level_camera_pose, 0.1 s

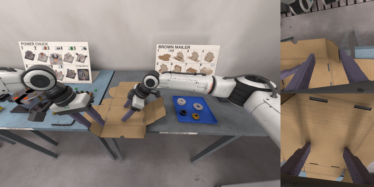R -85 437 314, -51 86 0, 0 0 -100, 80. L -206 394 218, 26 97 -1, -97 26 1, 60. Base. Head -5 43. Camera 456, 0 68 73, 100 0 0
R479609328449586500500500400080 L449598305526597499403526501060 B500500500 E500500

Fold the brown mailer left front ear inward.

R479612328450586501500500400080 L455596305536593499407536501060
